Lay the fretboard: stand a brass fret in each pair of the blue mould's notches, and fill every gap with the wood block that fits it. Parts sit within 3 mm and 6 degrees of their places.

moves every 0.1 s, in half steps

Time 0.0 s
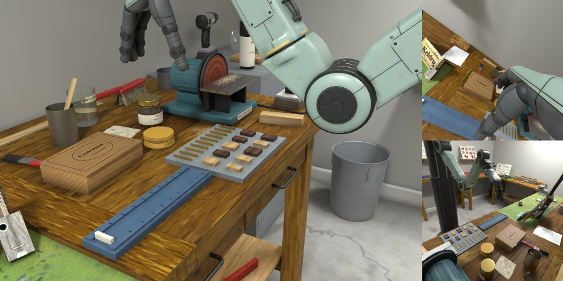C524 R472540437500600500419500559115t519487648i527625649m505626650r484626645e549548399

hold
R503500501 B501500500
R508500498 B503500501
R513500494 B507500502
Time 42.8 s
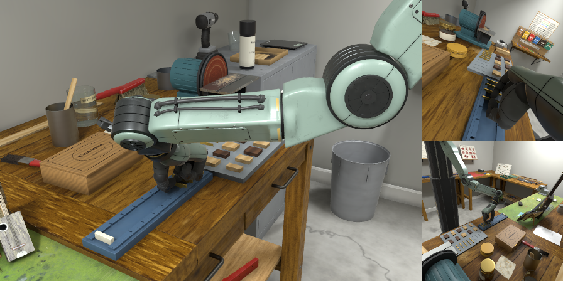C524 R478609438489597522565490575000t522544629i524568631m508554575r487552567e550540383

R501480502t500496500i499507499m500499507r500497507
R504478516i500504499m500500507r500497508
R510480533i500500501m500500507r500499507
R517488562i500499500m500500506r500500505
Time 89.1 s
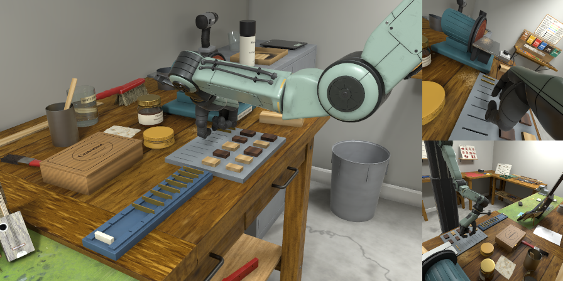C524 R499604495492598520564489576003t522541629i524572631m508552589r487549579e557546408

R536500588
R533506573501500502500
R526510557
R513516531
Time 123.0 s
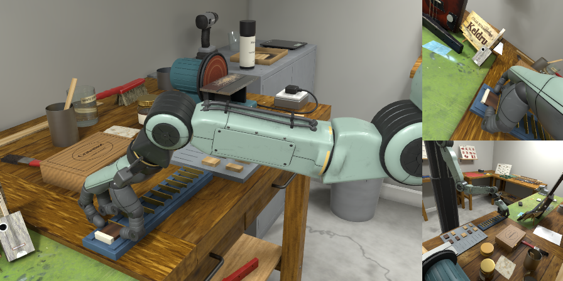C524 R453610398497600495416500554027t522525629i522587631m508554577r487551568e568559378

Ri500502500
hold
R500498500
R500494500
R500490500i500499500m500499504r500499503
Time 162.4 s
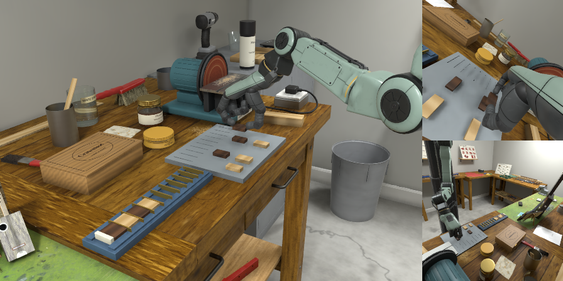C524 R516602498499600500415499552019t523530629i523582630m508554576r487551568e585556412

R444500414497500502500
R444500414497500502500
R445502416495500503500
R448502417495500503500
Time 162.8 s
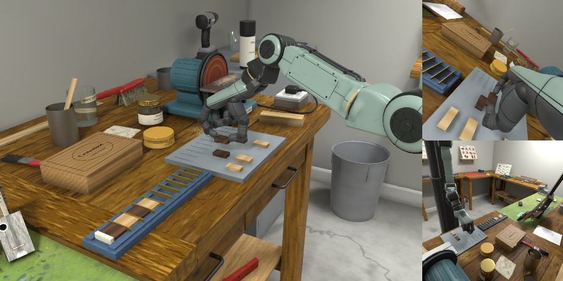C524 R504602479497600497415499553019t523530629i523582630m508554576r487551568e584559402

R446500413495500503500
R446500413
R445500416495498503500
R445502416
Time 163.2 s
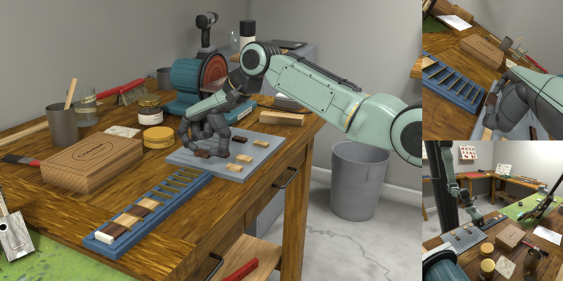C524 R492603459496600494415500552019t523530629i523582630m508554576r487551568e584561394

R445500416495500503500
R446500413
R446502413497500502500
R446500413497500502500
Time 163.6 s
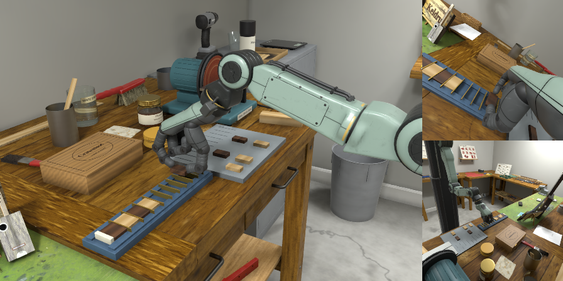C524 R480603440495600492415500553019t523530629i523582630m508554576r487551568e582562388

R448500417
R455502429
R464504445
R478508466498498501500
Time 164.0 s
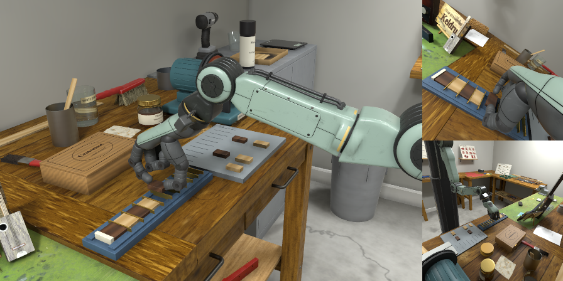C524 R470603425495599491415500553019t523530629i523582630m508554576r487551568e579562385

R491514484
R497512495
R500508500
hold
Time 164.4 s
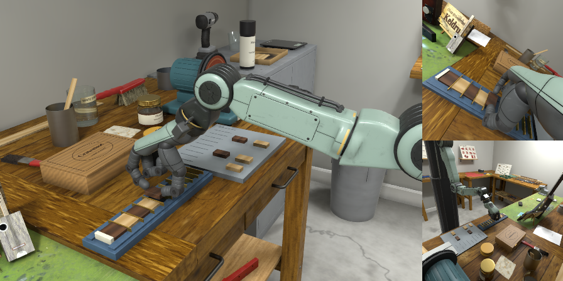C524 R470606424494599491415500552019t523530629i523582630m508554576r487551568e579562384

R500502500
hold
hold
hold
R503500501496500505500
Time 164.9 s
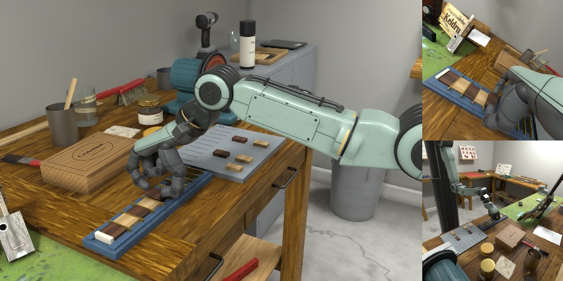C524 R470606424494599491415500552019t523530629i523582630m508554576r487551568e579562384

R503500501492500507500
R503504501
R501506502
R502506503
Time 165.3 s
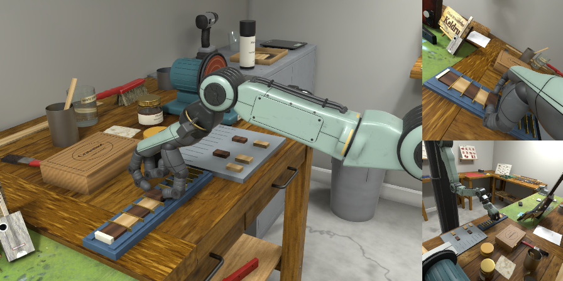C524 R470607424492599487415499552019t523530629i523582630m508554576r487551568e580562384

R503502505501500497500
R499506503505500485500
R495510499512500477500
R494506497509500483500
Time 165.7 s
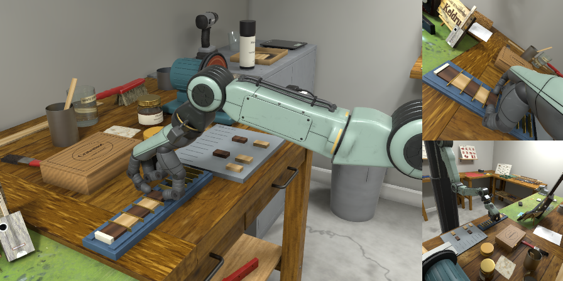C524 R470608425502600492415506552019t523530629i523582630m508554576r487551568e576561385

R495502499504500495500
R500504500505500504500
R503506498507500512500
hold
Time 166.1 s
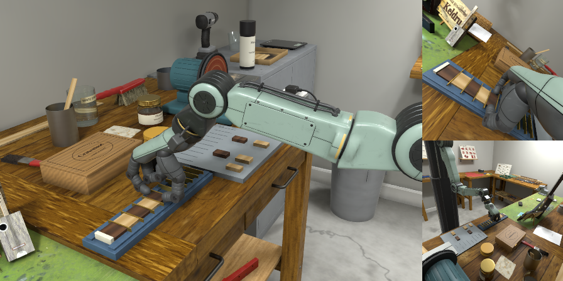C524 R470609425498600496415500552019t523530629i523582630m508554576r487551568e578561384

R500502500
hold
hold
Rt500506498i501492497
Rt500502499i500497499
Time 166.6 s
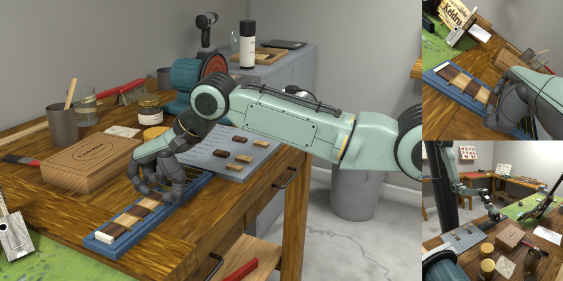C524 R470609425498600496415500552019t523530629i523582630m508554576r487551568e579562383

Rt500499500i500501500
hold
Rt500498500i500502500
hold
Rt500496500i500504500m500499505r500498504
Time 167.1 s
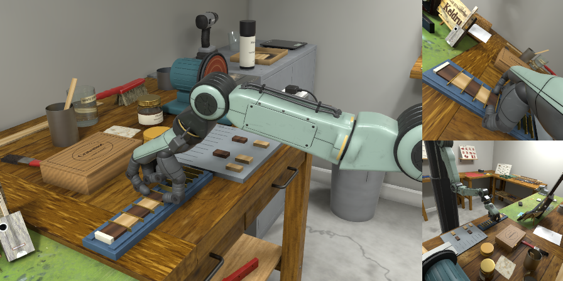C524 R470610425498600496415500552021t523528629i523583630m508554576r487551568e579562383

Rt500497500m500499507r500497507
Rm500500507r500497508
Rm500500507r500499507
Rm500499506r500500505
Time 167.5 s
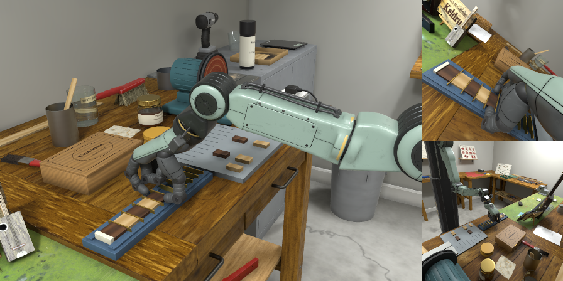C524 R470610425498600496415500552026t522525629i523587631m508553584r487548576e579562383

Rm500499505
hold
R500496500
R500492500
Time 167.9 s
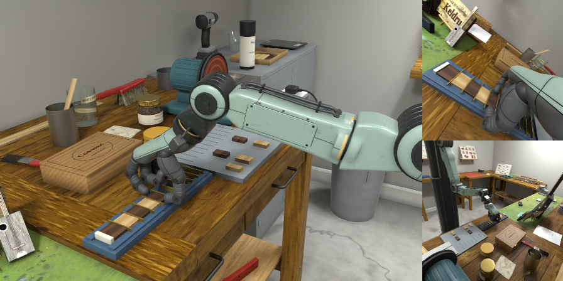C524 R470609425498600496415500552025t522525629i523587631m508552589r487548579e578562383

R500486500
R503480501
R513478511
R526480525502500499500
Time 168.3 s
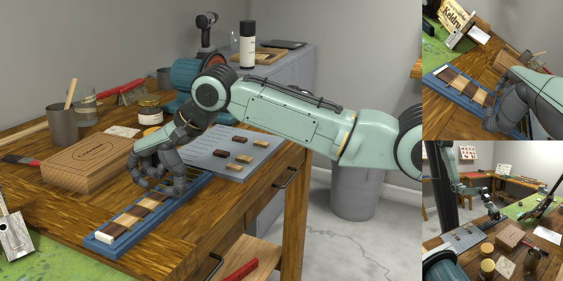C524 R470606425498600496415500552025t522525629i523587631m508552589r487548579e579562384

R544488541
R562496557
R569500564502500499500
R569502564
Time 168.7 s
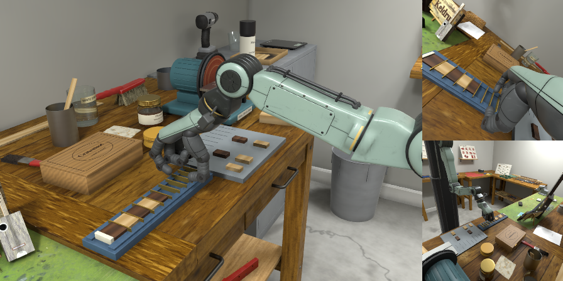C524 R483604437498600498415500552025t523525629i523587631m508552589r487548579e585563384

R569502564502500499500
R571500563
R571500563503500498500
R571502563
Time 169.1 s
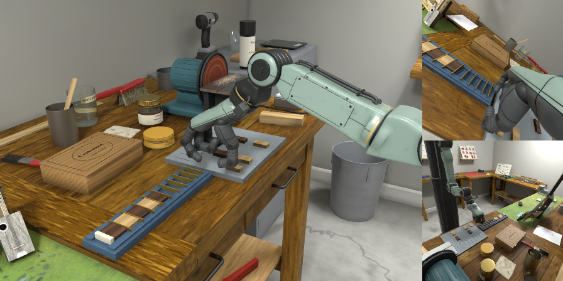C524 R499604452498600499415499552025t523525629i523587631m508552589r487548579e591564385

R568500562
R566500563
R559504554
R547508542
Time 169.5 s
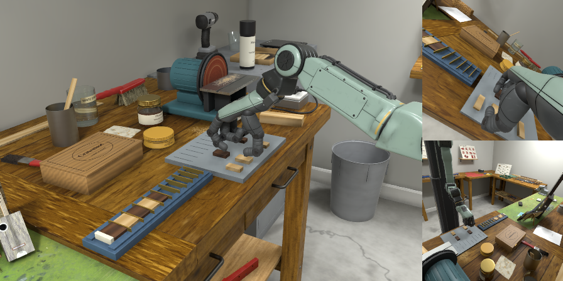C524 R512604464498600499415499552025t523525629i523587631m508552589r487548579e594564387

R528512525
R510516510
R502514503
R500510500
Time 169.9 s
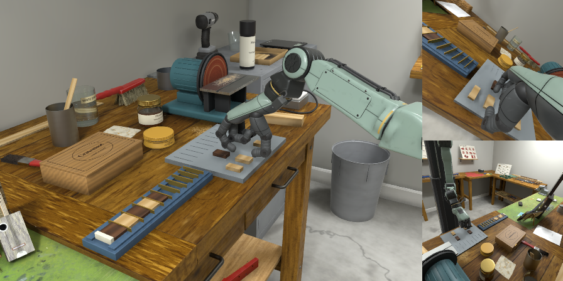C524 R518607469499600499415499552025t523525629i523587631m508552589r487548579e595564388

R500504500502500499500
hold
hold
hold
R500506500
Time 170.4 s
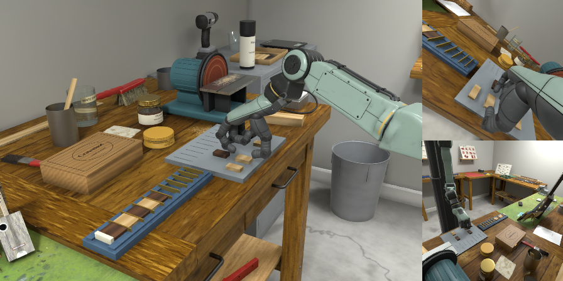C524 R518608469499600500415499552025t523525629i523587631m508552589r487548579e595564387

R500514500501500497500
R500514500
R500508500
R499504498
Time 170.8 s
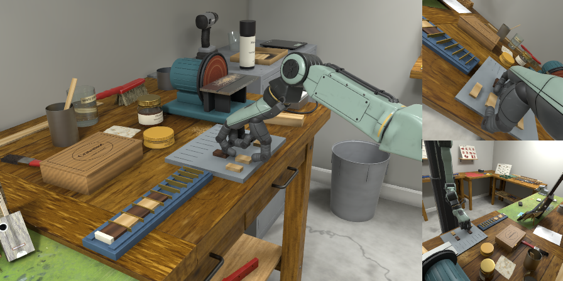C524 R518610469501600500415500552025t523525629i523587631m508552589r487548579e595564387

hold
R500500500
Rt500502500i500498500
Rt500506500i500495500
Rt500509500i501492500
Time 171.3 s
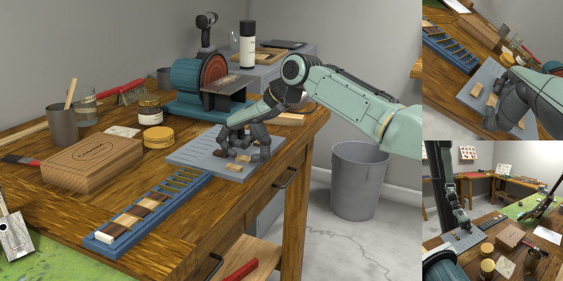C524 R518611469500600500415500552022t523528629i523584631m508552589r487548579e595564387

Rt500509500i501495500
Rt500501500i500499500
Rt500500498i500496498m500500499r500500499
Rt501503497i501492496m500500496r500500497
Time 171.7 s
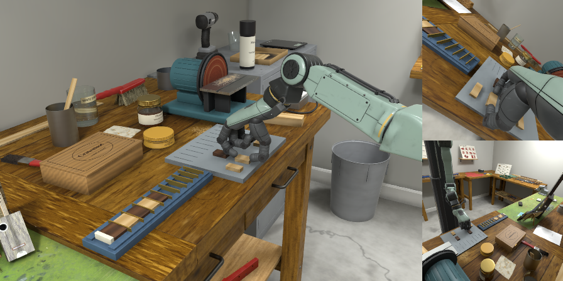C524 R518610469500600500415500552018t522530629i523582631m508552589r487548579e595564387

Rt501506497i502491496r500500496
Ri501492497m500500496r500500496
Rt500509497i501490497m500500496r500500497
Rm500500496r500500497
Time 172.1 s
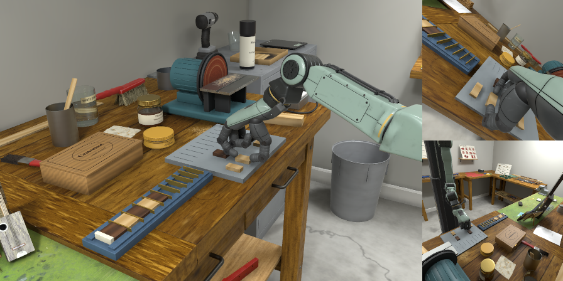C524 R518611469500600500415500552018t523530629i523581630m508552584r487548574e595564387

Rm500500496r500501497
hold
R500492500m500500496r500501497
R499480498
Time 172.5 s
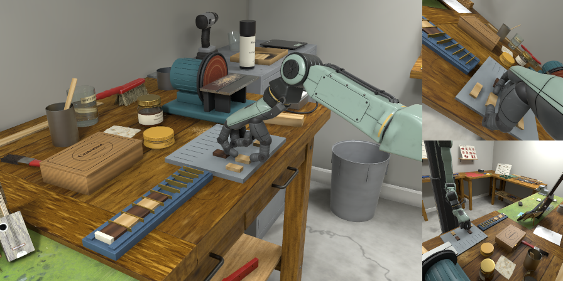C524 R518610469500600500415500552018t523530629i523581631m508552579r487549571e595564387

R495468496498500501500m500501497r500501497
R486462487
R464472470497500502500
R445486453m500501499r500502499
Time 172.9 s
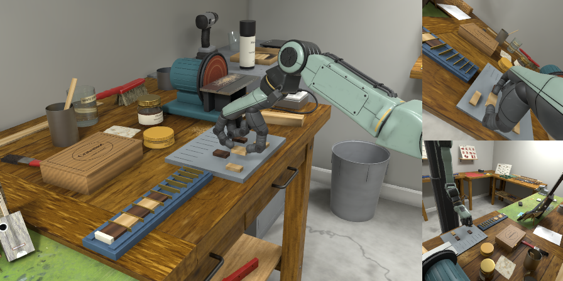C524 R514603465499600499415500552018t523530629i523581631m508553576r487550568e594564388

R436496444495500503500
R433500444493500504500
R433500444493500504500
R433500444493500504500
